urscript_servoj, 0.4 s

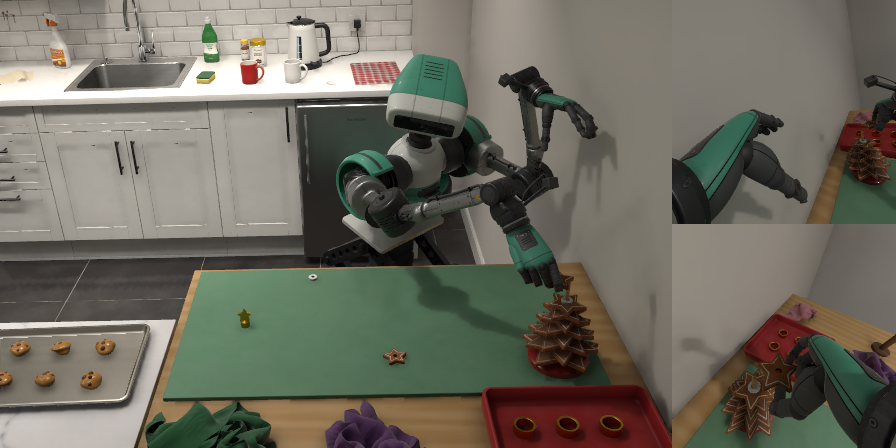R joints 115 32 -63 43 62 -77 49, 757 -324 231, 24 35 -91, 82 -57 0, 22, tips 17 21 107, 17 71 108, 7 45 63, -10 43 56, -22 42 51. L joints 94 -8 -16 102 10 -108 37, 546 4 391, 51 -38 -77, -84 -6 -53, 96, tips 15 12 123, 21 -106 124, 4 -106 125, -12 -107 122, -28 -104 102. Torso joints 167. Base. Camera 1427 -1484 1093, -66 57 -49, 66 75 -3
servoj([2.0143, 0.5642, -1.1032, 0.7454, 1.0834, -1.3504, 0.8610]) # right
rq_move(198) # right
set_thumb([0.017, 0.021, 0.107]) # right
set_index([0.017, 0.071, 0.108]) # right
set_middle([0.007, 0.045, 0.063]) # right
set_ring([-0.010, 0.043, 0.056]) # right
set_little([-0.022, 0.042, 0.051]) # right
servoj([1.6489, -0.1480, -0.2806, 1.7725, 0.1722, -1.8842, 0.6543]) # left
rq_move(0) # left
set_thumb([0.015, 0.012, 0.123]) # left
set_index([0.021, -0.106, 0.124]) # left
set_middle([0.004, -0.106, 0.125]) # left
set_ring([-0.012, -0.107, 0.122]) # left
set_little([-0.028, -0.104, 0.102]) # left
set_torso([0.167])
set_base([0.000, 0.000, 0.0000])

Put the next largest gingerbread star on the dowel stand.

servoj([2.0100, 0.5515, -1.1024, 0.7475, 1.0810, -1.3482, 0.8678]) # right
rq_move(237) # right
set_thumb([0.017, 0.026, 0.106]) # right
set_index([0.017, 0.066, 0.106]) # right
set_ring([-0.010, 0.043, 0.057]) # right
set_little([-0.021, 0.041, 0.051]) # right
set_base([0.000, 0.000, 0.0001])
